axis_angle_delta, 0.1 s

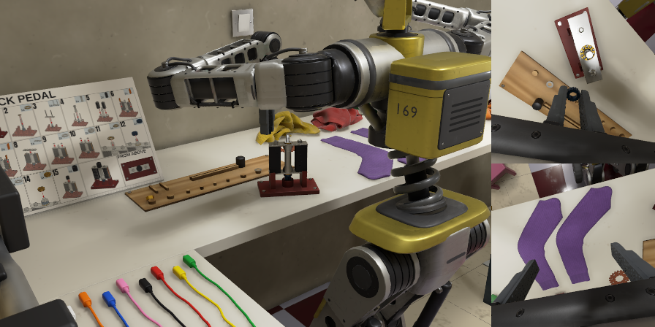R 300 -291 1052, 0 0 -100, 0 100 0, 110. L 362 77 977, -1 0 -100, -46 89 0, 19. Base. Camera -619 805 1347, 78 -52 -36, -57 -82 -3

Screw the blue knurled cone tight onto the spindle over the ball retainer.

right position: 0.0 0.0 0.0
left position: -2.3 -0.9 1.8; rotation: 0.00 -0.01 1.00 18.1; gripper: 0.0
base: 0.0 0.0 0.0
